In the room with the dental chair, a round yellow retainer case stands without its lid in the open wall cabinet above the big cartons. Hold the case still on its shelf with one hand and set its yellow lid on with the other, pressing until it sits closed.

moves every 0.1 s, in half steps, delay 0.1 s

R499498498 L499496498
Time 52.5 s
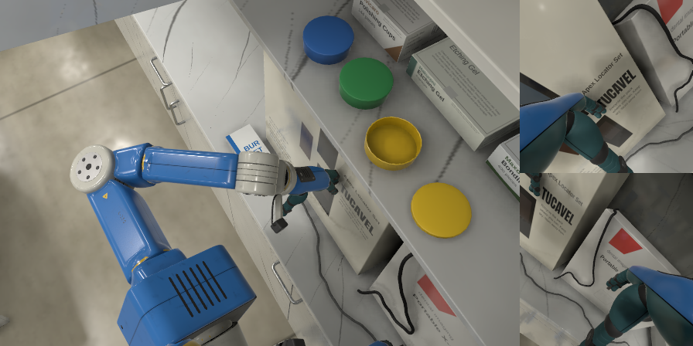C564 R539742273500600500590500544096t515488623i521606624m504606625e591693226 L518742353500600500410500455096t515512623i521394624m504394625e418718357

B499503500
R499498496 B498510500
L497498499 B495521500
B493531500
Lm500501500 B491540499
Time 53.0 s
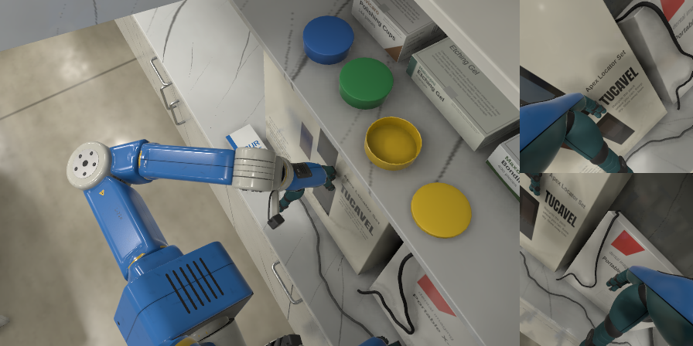C564 R537742276499600500590500544096t515488623i521606624m504606625e588693230 L516741356499600501410500455096t515512623i521394624m504393625e415719360

B489549499
B487556500
B486560500
B485562500
B485564500
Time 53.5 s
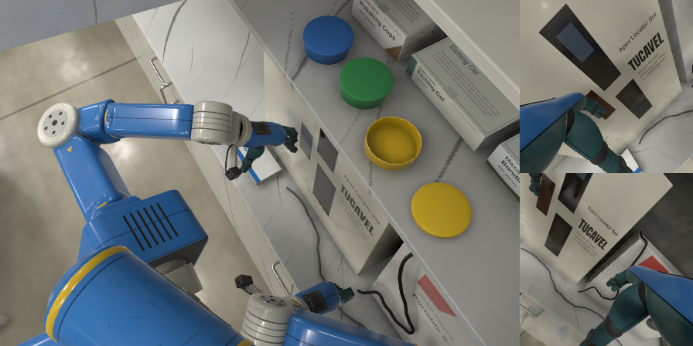C564 R516742301500600500590500544096t515488623i521606624m504606625e570693252 L496742381500600500410500456096t515512623i521394624m504394625e397719381

B485564500
B485564499
B486560499
B487555500
B488548500
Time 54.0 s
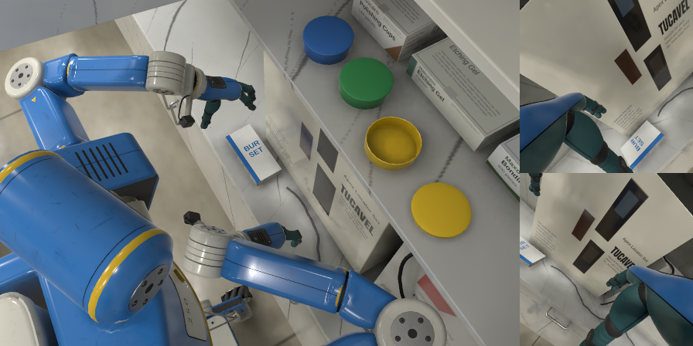C564 R494742328500600499590500544096t515488623i521606624m504606625e548693278 L473742408500600499410500456096t515512623i521394624m504394625e375719409

B491540500
B493531500
B495521500
B497510500
hold
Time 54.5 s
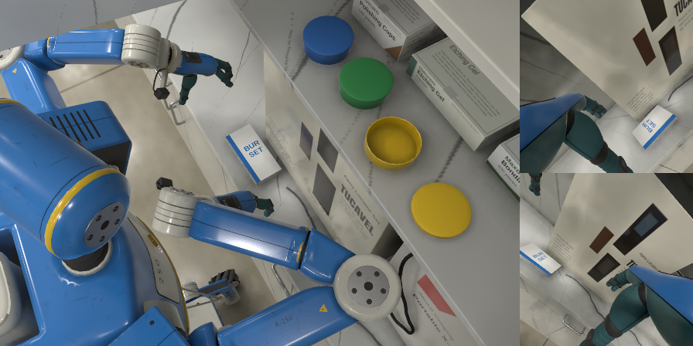C564 R482742342500600499590500544096t515488623i521606624m504606625e535693293 L461742422500600499410500456096t515512623i521394624m504394625e363718426

hold
hold
hold
hold
hold
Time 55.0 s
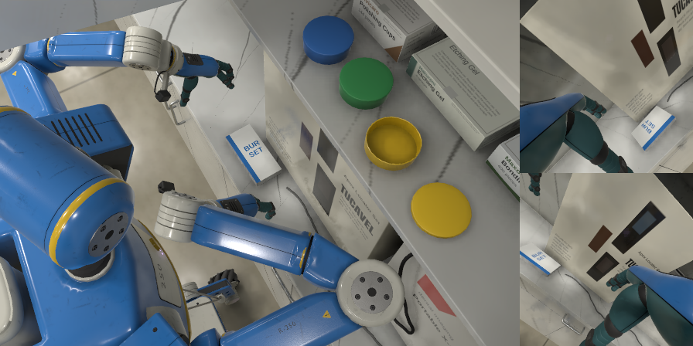C564 R483742340500600500590500544096t515488623i521606624m504606625e535693294 L462741420500600500410500456096t515512623i521394624m504394625e362718426

hold
hold
hold
hold
R499500496 L499500496
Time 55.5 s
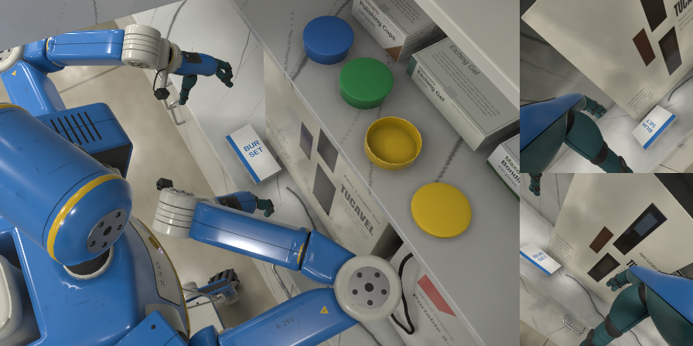C564 R482742341500600500590500544096t515488623i521606624m504606625e534693295 L462742421500600500410500456096t515512623i521394624m504394625e362718426

R499508498e499512503 L499508498e500512500
R497522499e499524503 L499520498e500526500
R499534498e500536500 L499532498e500536500
R499544498e500542500 L499542498e497544499
R499552496e500550500 L499552496e497548497
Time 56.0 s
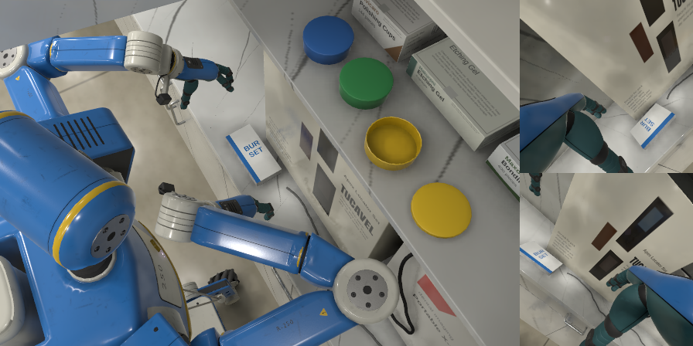C564 R482747341500600500590500544096t515488623i521606624m504606625e534697295 L462747421500600500410500456096t515512623i521394624m504394625e362723425

R499552496e501550502 L499552496e497550497
R499542496e500544500 L499542496e499544498
R499536496e500540500 L499534496e500540500
R499538496e500542500 L499538496e500542500
R499538496e500542500 L499538496e500542500
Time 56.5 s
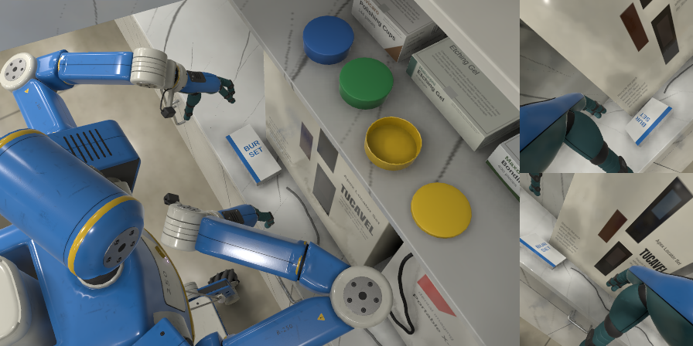C564 R482759341500600500590500544096t515488623i521606624m504606625e534709295 L462759421500600500410500456096t515512623i521394624m504394625e361734425

R499540498e500544500 L499540498e500544500
R499542498e500544500 L499542498e500546500
R499546498e500546500 L499544498e500548500
R499544496e500546500 L499544496e500548500
R499546496e500550500 L499544496e500548500
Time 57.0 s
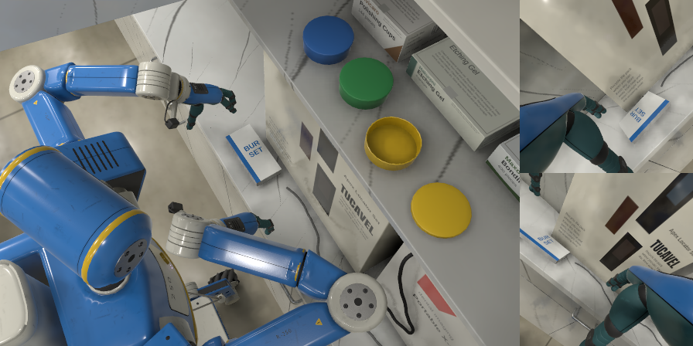C564 R482770341500600500590500544096t515488623i521606624m504606625e534720295 L462771421500600500410500456096t515512623i521394624m504394625e361745425

R499546496e500550500 L499546496e500548500
R499546498e500550500 L499544498e500548500
R499546498e500550500 L499546498e500550500
R499546498e500548500 L499544498e500550500
R499542496e500546500 L499542496e500548500
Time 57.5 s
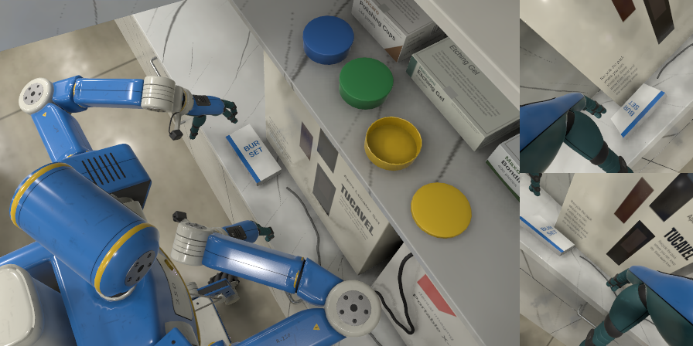C564 R482784341500600500590500544096t515488623i521606624m504606625e534735295 L462784421500600500410500456096t515512623i521394624m504394625e361760425

R499536496e500542500 L499534496e503544501
R500524496e500532500 L499524498e503534503
R499510498 L501510497
R499502498
L499498496
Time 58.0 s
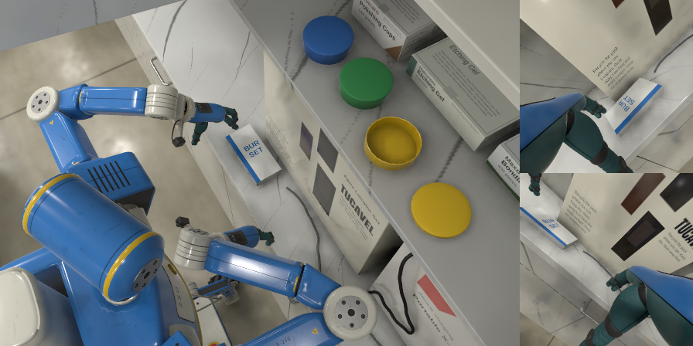C564 R482789341500600500590500544096t515488623i521606624m504606625e534741295 L462790421500600500410500456096t515512623i521394624m504394625e362766426

hold
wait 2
Rm500497500
Ri498500500m500480498
Ri496500500m500453483
Ri495500500m502445459
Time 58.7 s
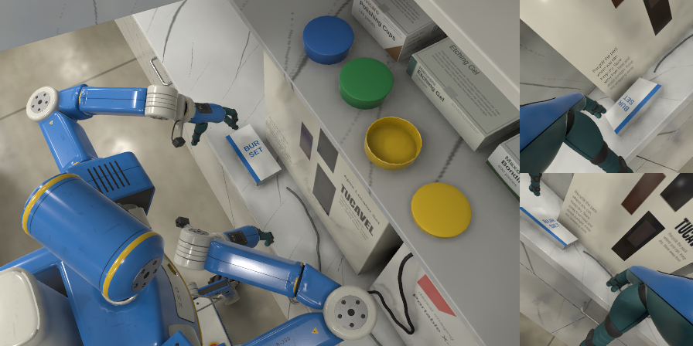C564 R482790341500600500590500544096t515488623i521606624m504599625e534741295 L462790421500600500410500456096t515512623i521394624m504394625e362766425

Rm502463455
Ri498500500m502486469
hold
Rm500499496
hold
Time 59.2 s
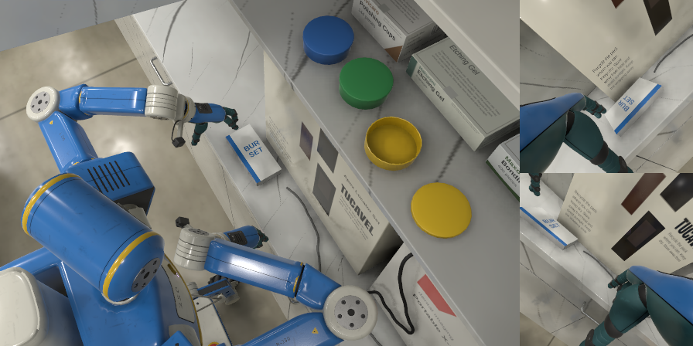C564 R482790341500600500590500544072t515488623i516605624m506544576e534741295 L462790421500600500410500456096t515512623i521394624m504394625e362766425

Lm500503500
Li498500500m500519498
Li496500500m500547483
Li495500500m502555459
Lm502538455
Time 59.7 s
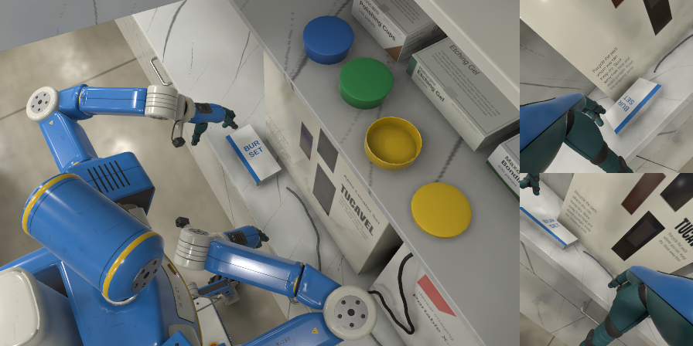C564 R482790341500600500590500544072t515488623i516606624m506543575e534741295 L462790421500600500410500456084t515512623i518395624m504431615e362766425

Li498500500m502514469
hold
Lm500500496
Rt500502501i500498501 Lt500498501i500502501
R510478494501500508500t500505501i500496501e508480467 L507494491494502496500t500495501i500504501
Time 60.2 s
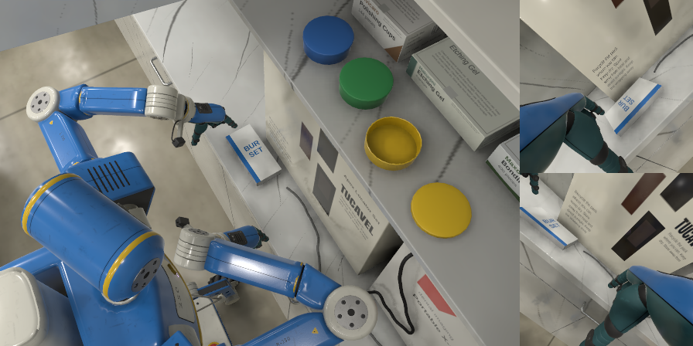C564 R482790341500600500590500544071t515488623i516605624m506543575e534741295 L462790421500600500410500456071t515512623i516395624m506456575e361766425

R526448490501500519500i500495501e516448421 L517492483486506493500i500504501
R538420483507502527500t500506501i500496501e518422372 L528488472478512489500t500494501i500505501
R542400477514504531500t500504501m500500499e510420346 L533486463473514487500t500496501i500505501m500500499
R542390470523508530500t500499500i500505498e501450345 L537484457468514485500t500500501i500502500m500501500
R537386468527512526500t500500501i500504499e495478362 L537482457468514485500t500500501i500502500
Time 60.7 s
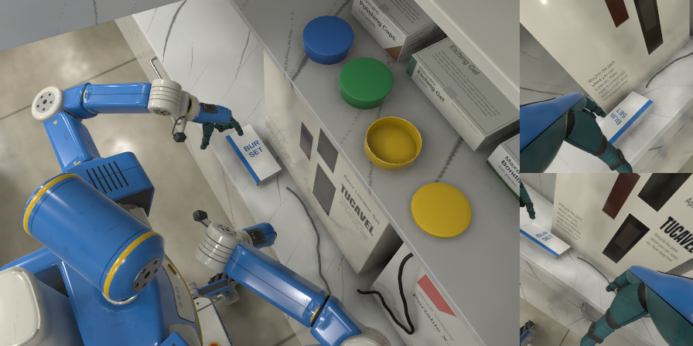C564 R490770338479597508589515543060t515494625i516596627m506543574e538726265 L469788414508598481407501464061t515505625i516403626m506456574e364769427

R530390467532516520500t500504501i499500500m500500499 L539480457468514485500t500496501i500505501m500500499
R525390466532520515500t500509502i500495501m500500497 L538478455469514487500t500500499i500499500m500499500
R520388464532524511500t500508501i500494501 L538474448467514487500t500499500i500502500m500500499
R515388462531526507500t500496499i500504499m500500502 L538468444466514485500t500502499i500497499m500500501
R510388461529528503500t500497499i500505499m500500502 L539462437466512485500
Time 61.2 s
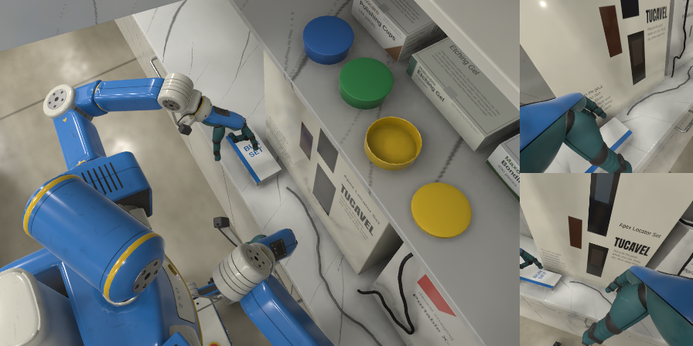C564 R496743331472588539594517531052t515501626i515593627m506543572e532722240 L479782401515587453403504475058t515504625i516405626m506456574e371771430

R509388462526530500500t500493498i500506498m500500502 L542456432467512487500
R509386464523532497500t500501500i500499500 L541450425468512489500
R509386464520534496500t500506501i500494501m500500497 L539444424468510491500
R507386465517534495500t500499499i500501499m500500501e459444484 L534438424472506494500e552472522
R507386465515536494500t500497499i500503499e445432477 L530434424474504495500
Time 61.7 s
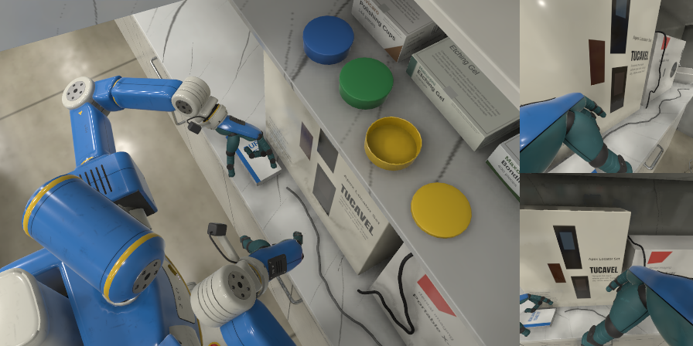C564 R500714323487578561599511507054t516500625i515594627m506543572e524712232 L490769383517570430402506482061t516505624i516402625m506456575e384768436

R508386467512538493500e435426476 L525430421478504498500
R510386466512538491500e432428482 L523426422480502499500
R513388469510538492500t500499500e434434492 L520424425484500502500
R519386471509540490500e434436501 L519420428486498503500
R524390473507540491500e434438507 L513416430490496506500
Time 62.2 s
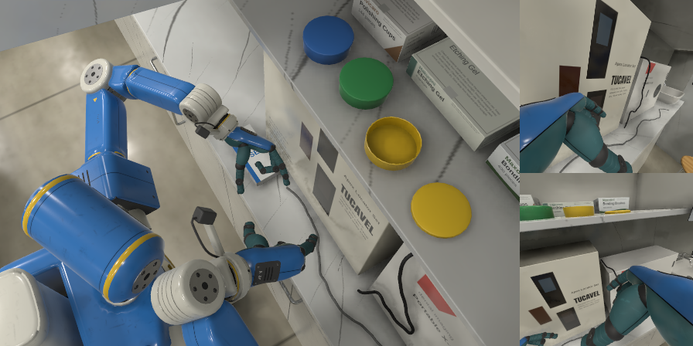C564 R504686316513572568597506475060t515495624i515598625m506543575e507694229 L496751364515558420401502483061t516505624i516402625m506456575e400756441

R526394474507540491500e439442514 L509414432490494508500
R533396476506540489500e444448522 L508412432492492507500
R539402480506540489500e441450526 L508410434493490509500
R549410483506540489500e442454527 L506408439496490510500
R558416483506540487500e450460531 L504406440496490512500
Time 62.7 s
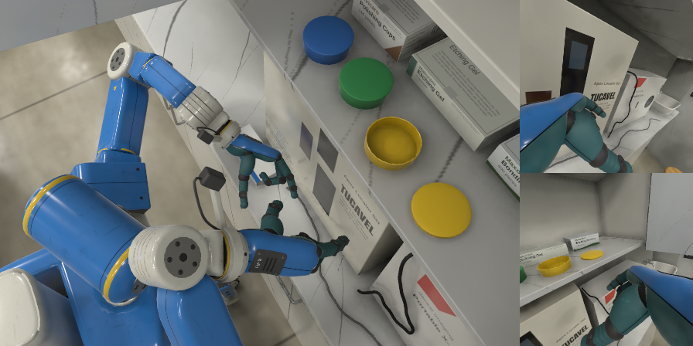C564 R515661311541567562583501444061t515495624i515598625m506543575e492681233 L498729348516554417403493477061t516505624i516402625m506456575e421741440

R570428487507540486500e468470539 L502404441496488512500
R581438493509538486500 L501402444499486513500
R592456500511536485500 L502406450499484513500
R596472503513532484500 L499410455499484513500
R586488505511524485500 L498424462500486511500
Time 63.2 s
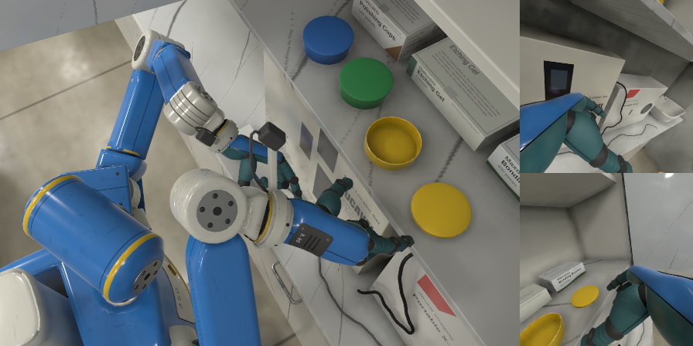C564 R534648309564558551563499422061t515495624i515598625m506543575e488676242 L499708337519555418407482467061t516505624i516402625m506456575e436724433

R569496505510516487500 L499436470501490508500
R543498505507510491500 L498458479500492504500
L496480491501496502500
hold
hold
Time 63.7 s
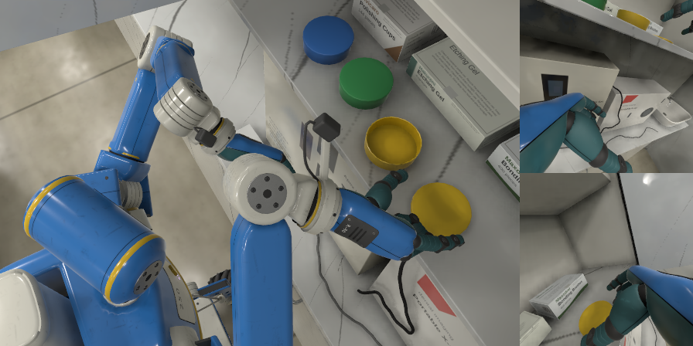C564 R547647310573550547554500416061t515495624i515598625m506543575e492677246 L500698331521556420411477460061t516505624i516402625m506456575e443712425

hold
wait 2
L497496499
R495496498
hold
L497496499
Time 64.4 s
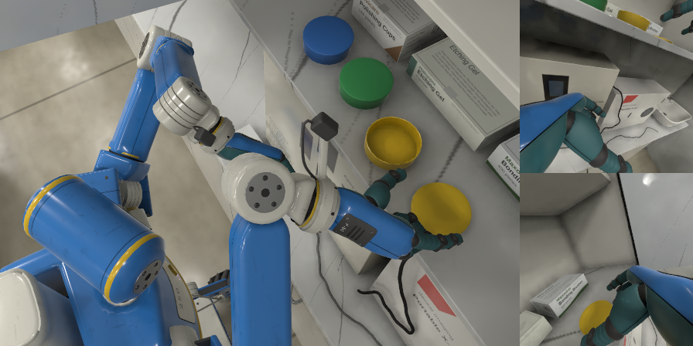C564 R546647310573550547554500416061t515495624i515598625m506543575e492677246 L500698332521556420411477460061t516505624i516402625m506456575e443712425

hold
hold
R512506504
R526516511500502500500
R536530514
R534538515500504500500
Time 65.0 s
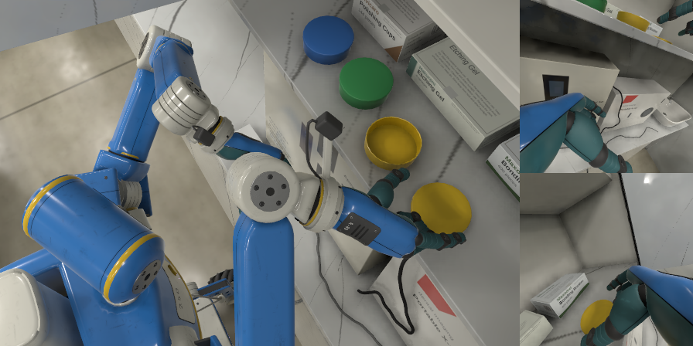C564 R550649311573550546554499416061t515495624i515598625m506543575e494678247 L499697332521556420411477460061t516505624i516402625m506456575e443712425

R523536508
R509526505
R500512500
Rt497501500
Ri499499500
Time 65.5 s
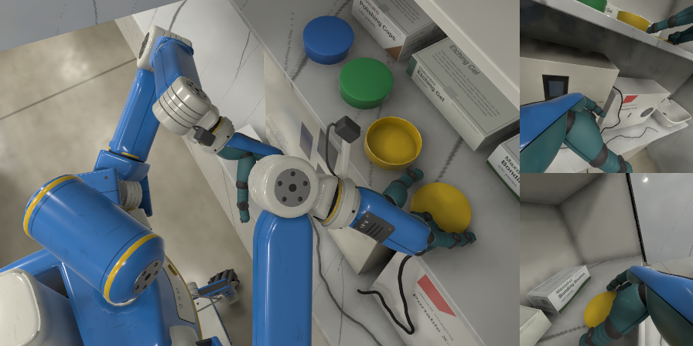C564 R554655313574550545552500415061t518495625i516598626m506543574e497679246 L499697332521556420411477460061t516505624i516402625m506456575e443712425

Rt496501500i498499500
Rt495501500
hold
R502504499t497505500i499495500
R502502499
R502500499i499495500
Rt497505500i499494500
R496502495500502500500t497505500
R485502489i499495501m500500499 L499498498
R472502479500504500500t498509501i499491501m500500497
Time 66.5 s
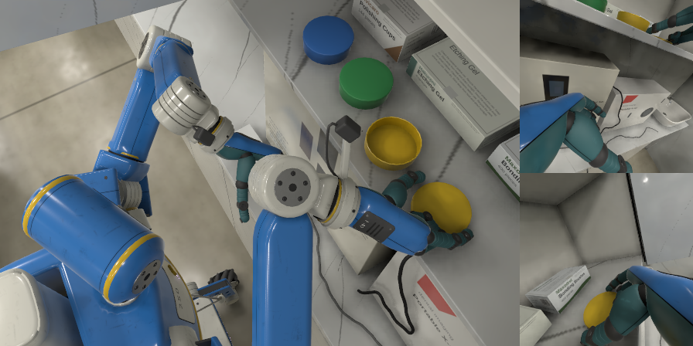C564 R554655313574550545552499415052t518501624i517592625m506543574e497679245 L500697332521556420411477460061t516505624i516402625m506456575e443712425

R460500469t497512500i499488500e482496477
R456500466498504501500m500500497
R462500470499504503500t497510500m500500497
R475498480t497508500i499493500m500500497
R487492490t497505500i499496500m500500497
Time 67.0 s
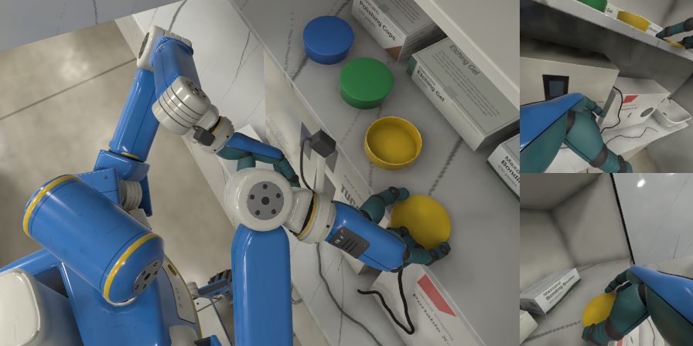C564 R546655307576549543550499413047t518504625i517588626m506543570e494679241 L499697332521556420411477460061t516505624i516402625m506456575e443712425

R496490495t499502500i500498500m500500499
Rt502500500i501500500m500500502
Rt502497500i501503500
Rt501494500i500506500
Rt498492500i499509500m500500502
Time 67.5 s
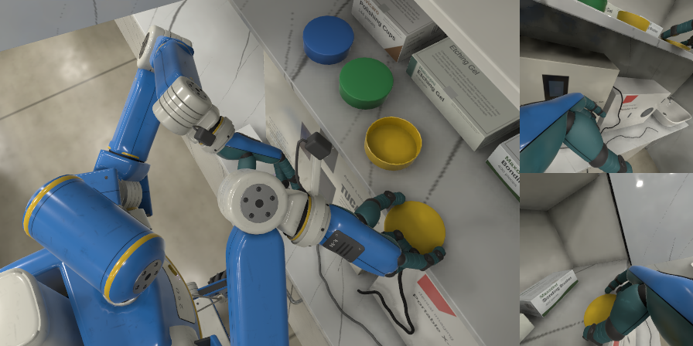C564 R545654306575550542549499413046t518505625i517588626m506543570e493678241 L500697332521556420411477460061t516505624i516402625m506456575e443712425

Rt498493500m500500503
Rt498496500m500500503
Ri499501500
Rt499500500m500500501
hold
R497500499502500495500
R496502500504500490500
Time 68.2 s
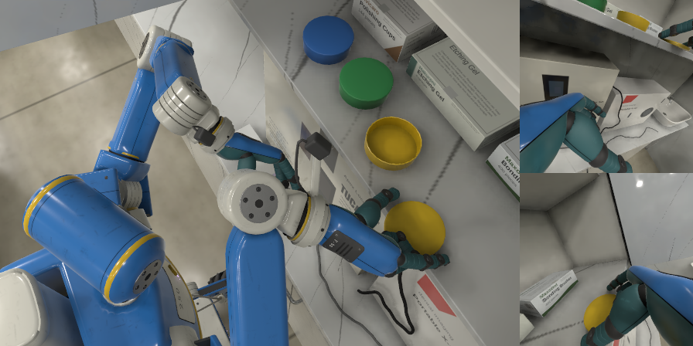C564 R545654306575550542549499413060t515496625i515598626m506543574e493678241 L500697332521556420411477460061t516505624i516402625m506456575e443712425

R497504497507500486500
R497506497509500486500
R497506497510500483500
R497508497510500483500
R497506499507500486500
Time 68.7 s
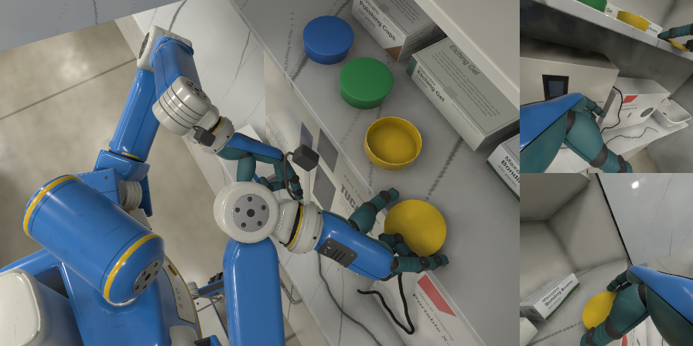C564 R545655306580539545549499413060t516496625i515598626m506543574e494680237 L499697332521556420411477460061t516505624i516402625m506456575e443712425

Rt498500500
Rm500500501
Rt496500499
hold
hold
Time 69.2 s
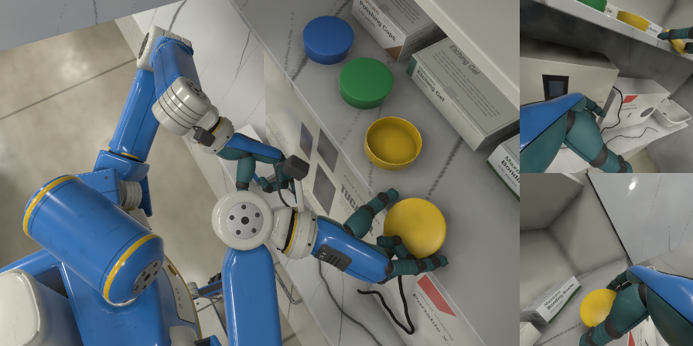C564 R544655306583532546549499413060t517496625i516598626m506543574e494681235 L499697332521556420411477460061t516505624i516402625m506456575e443712425

R500498500496500510500t496500500
R500496500492500518500t497507500i499495500
R500498500493500516500t498507500
Ri499495500
Rt499506500i499495500
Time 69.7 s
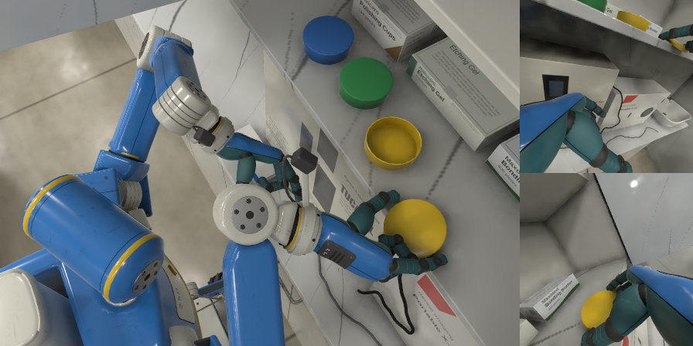C564 R544655306580540545549500413054t517500624i516596625m506543575e494680237 L499697332521556420411477460061t516505624i516402625m506456575e443712425

Rt498507500i499494500
Rt498507500i499494500
Rt498501500i499494500
Rt498505501i499495501m500500499
Rt498509500i499491501m500500497
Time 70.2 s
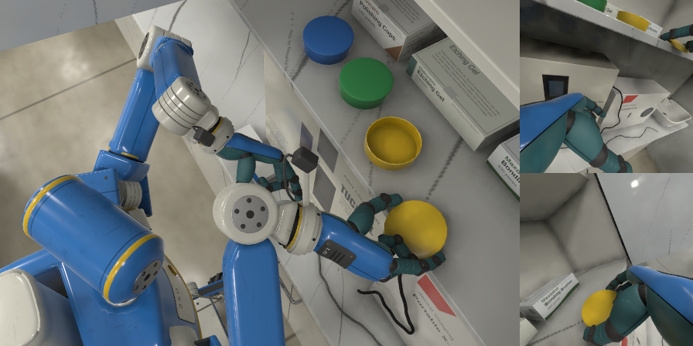C564 R544655306580540545549500413049t517504624i516593625m506543575e494680237 L499697332521556420411477460061t516505624i516402625m506456575e443712425

Rt498513500i499488501
R500498500m500500497 L499494498
R500488500m500500497 L503470486499492507500
R500478500499498503500t499511500m500500497 L508440471499482513500
R500474496498488501500 L511414457498474518500
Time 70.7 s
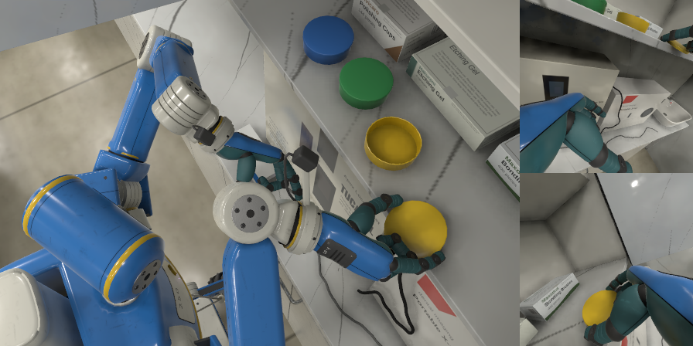C564 R545654306580541545549500413047t515506624i515592625m506543570e494680238 L500694330522556420413474458061t516505624i516402625m506456575e445707420

R499476492496478501500t501511500m501500497 L513400452499468520500
R501478491493468503500 L515394451501464519500
R502478495491462504500m500500497 L516396453500462517500
R504480499490460502500 L519402460500460511500
R505480502492460501500m500500497 L522406470500460506500
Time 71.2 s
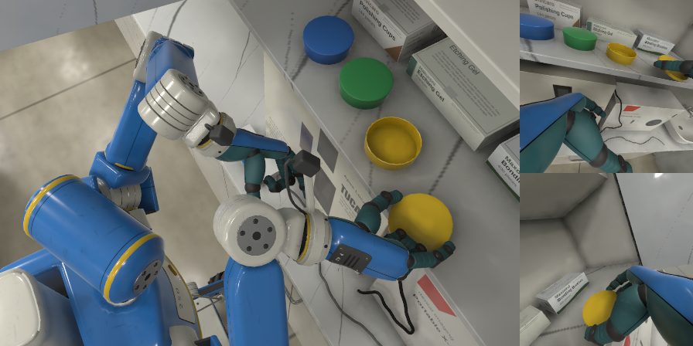C564 R545649306568545558566498425047t515506624i515592625m507543566e495682234 L504672321533560427431462438061t516505624i516402625m506456575e449688399

R506482504493460503500 L523414478500458500500
R505482507491460504500e507512484 L523422487500458496500
R505484507491460504500m500502499 L525436497502460488500
R504484509490460502500 L526448507507462484500
R504486511492460501500 L526462518510464483500
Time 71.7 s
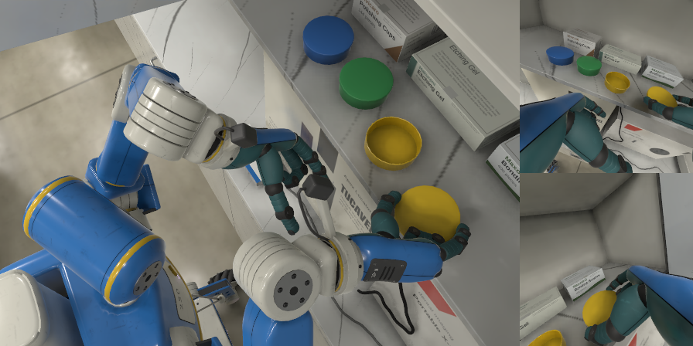C564 R546646308541552575589495455048t515506624i515592625m507545563e498686230 L513651316558561445459463416061t516505624i516402625m506456575e445675366

R508488514493460503500 L527474524514464481500
R508490514491458504500 L524488527516466481500
R508490514491460504500 L521496526516466481500
R508492514490460502500 L520500529516466481500
R507492517490460502500 L518502529516468481500e497498493
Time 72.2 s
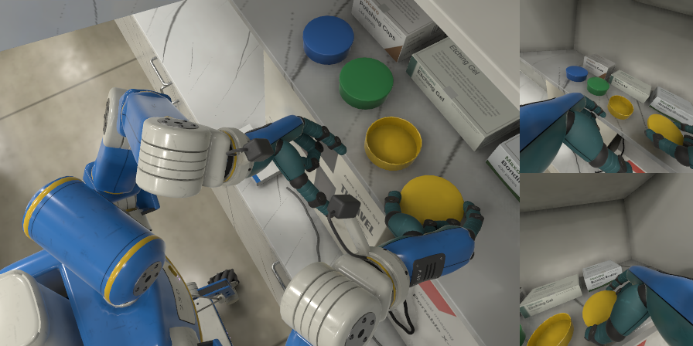C564 R548644310515559580599495485048t515506624i515592625m507545563e501687232 L520647322577556470479478405061t516505624i516402625m506456575e444674360

R507494517493460503500 L518506529516468481500e497498497
R507496519493460503500 L516506530517468478500
R508498520491460504500 L518510529517468478500
R510500520490462502500 L518510529515470479500
R507500519492468501500 L517510526512474482500
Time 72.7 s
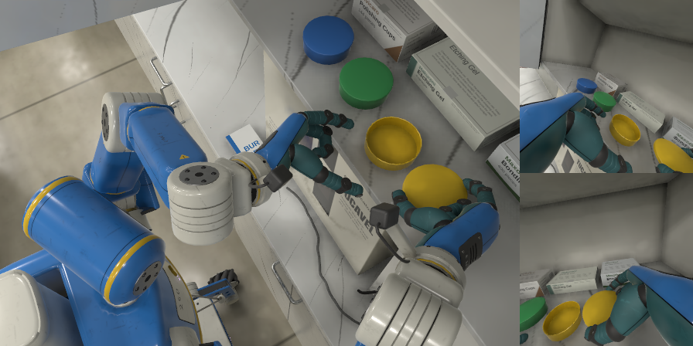C564 R549643314486565575598498520048t515506624i515592625m507545563e506686242 L525649330590544501504493400061t516505624i516402625m506456575e444674359

R504500516494474502500 L511506522510480487500
R499498509496484501500 L503502512506488493500
L495500504503496497500
L494498500
hold
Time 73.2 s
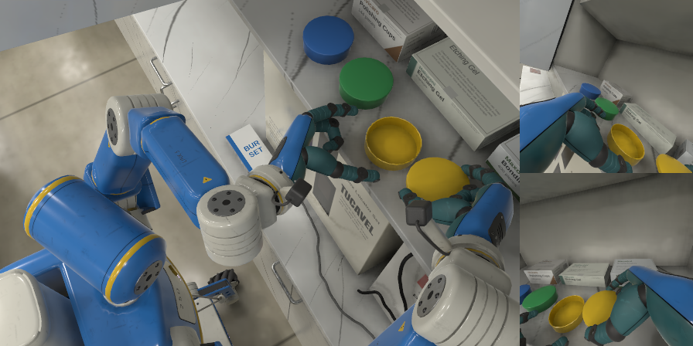C564 R551644317472568568592500538048t515506624i515592625m507545563e507684253 L529650335592534517518500402061t516505624i516402625m506456575e445674359

hold
hold
hold
R493496505 L495498504
R493496505
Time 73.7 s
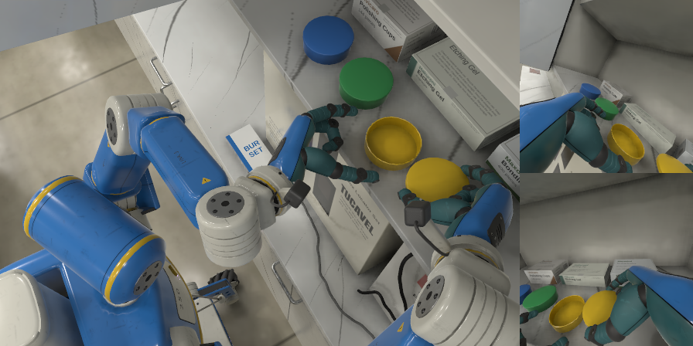C564 R551644316472568568592500538048t515506624i515592625m507545563e507684253 L529650335592534517518500402061t516505624i516402625m506456575e445674359

hold
hold
hold
R496498501 L503502503t500499500
L510506504
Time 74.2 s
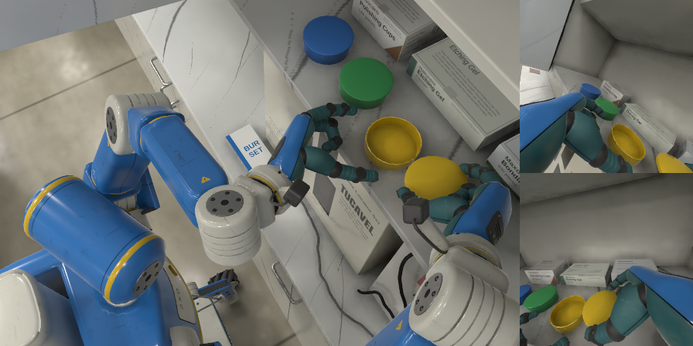C564 R550644317472568568592500538048t515506624i515592625m507545563e507684253 L529650335592534517518500402061t516505624i516402625m506456575e445674359

L519510505
L524512506
L526514505
L524512506
L519508505
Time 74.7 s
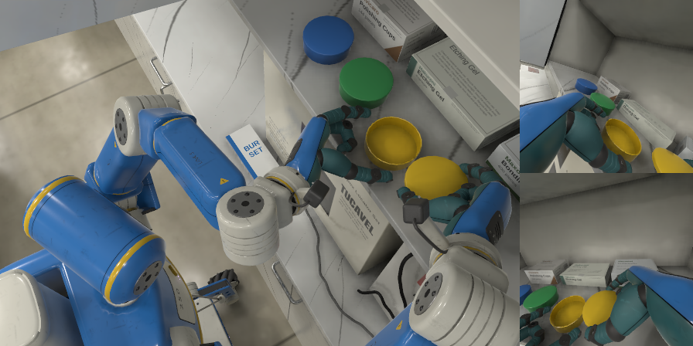C564 R550644317472568568593500538048t515506624i515592625m507545563e507684253 L535654336592534517518500402060t516504624i516402625m506456575e449676359

L513504506
L506500504
hold
hold
Lt499495500i499506500
hold
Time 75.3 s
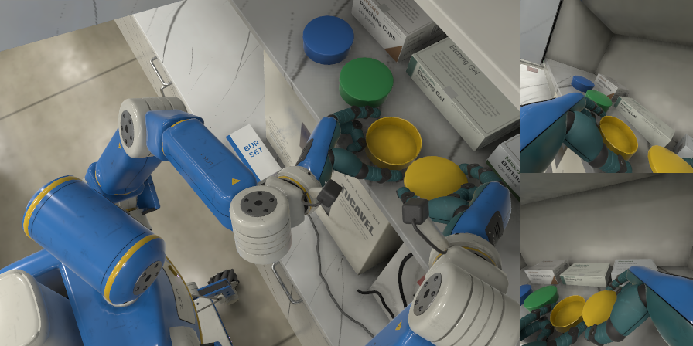C564 R550644317472568568592500538048t515506624i515592625m507545563e507684253 L538655337592534517518500402059t516504624i516403625m506456575e450677359

Lt500495500i500506500
Lt499495500i500506500
Lt499495500i500506500
Lt500495500i500506500
Lt500495500i500506500
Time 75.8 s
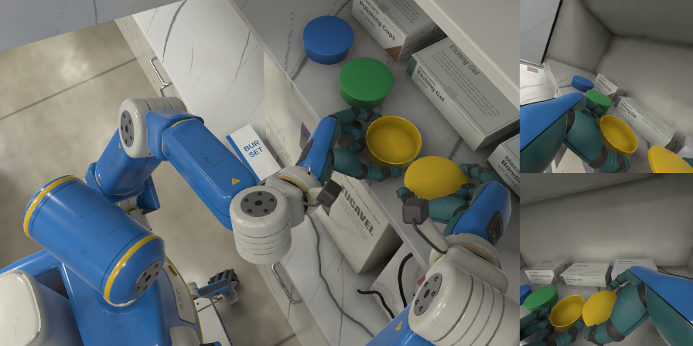C564 R550644317472568568592500538048t515506624i515592625m507545563e507684253 L538655337592534517518500402047t516496624i515413625m506456575e450677359

Lt500498500i500503500
Lt499495500i500506500m500500498
Lt499490500i500510500m500500497
Lt500489500i501511500m500500497
Lt500488500i501512500m500500497
Lm500500497
Lm500500497
